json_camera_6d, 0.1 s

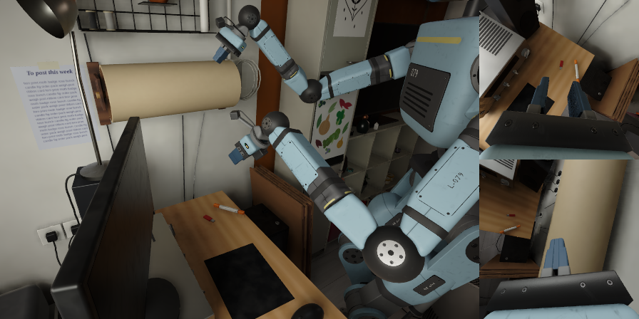R -78 -369 947, -64 71 28, -69 -70 17, 0. L -3 -12 828, -59 48 65, 58 -30 75, 35. Camera 694, 1 -90 -43
{"right": {"position": [-0.078, -0.369, 0.947], "rotation": [-0.323, 0.084, -0.943, -0.693, -0.699, 0.175], "gripper": 0.000}, "left": {"position": [-0.003, -0.012, 0.828], "rotation": [-0.560, -0.823, 0.100, 0.581, -0.304, 0.755], "gripper": 0.035}}

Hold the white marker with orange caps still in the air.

{"right": {"position": [-0.093, -0.370, 0.948], "rotation": [-0.300, 0.234, -0.925, -0.722, -0.690, 0.059], "gripper": 0.000}, "left": {"position": [-0.016, 0.011, 0.873], "rotation": [-0.624, -0.775, 0.102, 0.555, -0.347, 0.756], "gripper": 0.035}}
